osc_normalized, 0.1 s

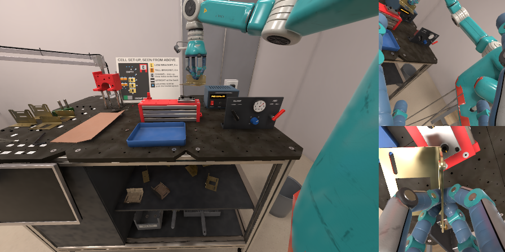R 518 -496 1054, -2 -3 -100, -49 -87 4, 0, tips 0 -6 121, 6 0 121, 0 6 122, -7 0 122. L 383 177 1174, 0 -100 1, 0 1 100, 126, tips 0 73 123, 73 0 123, 0 -73 123, -73 0 123. Base. Head -46 28. Camera 140 -66 1116, 62 -64 -46, -72 -70 0

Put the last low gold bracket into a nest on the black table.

[0.000, 0.000, 0.000, 0.000, 0.000, 0.000, 1.00, 0.000, 0.000, 0.000, 0.000, 0.000, 0.000, 0.000, 0.000, 0.000, 0.000, 0.000, 0.000, 0.002, 0.000, 0.000, 0.000, 0.000, 0.000, -1.00, 0.000, 0.000, 0.000, 0.000, 0.000, 0.000, 0.000, 0.000, 0.000, 0.000, 0.000, 0.000, 0.024, 0.000, 0.003, 0.000, 0.000]
